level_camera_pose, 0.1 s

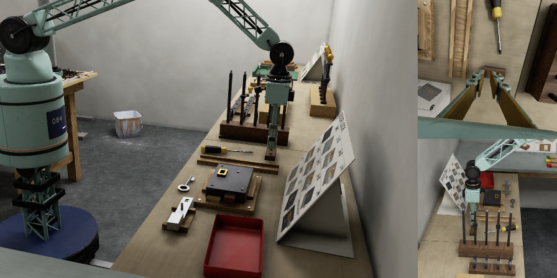R 267 528 1388, 0 100 0, 21 0 98, 20. Base. Camera 1362, 1 35 93, 100 -4 0
R567632597500600500521500598020 B500500500

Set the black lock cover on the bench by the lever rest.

R563624592500600500508500600020
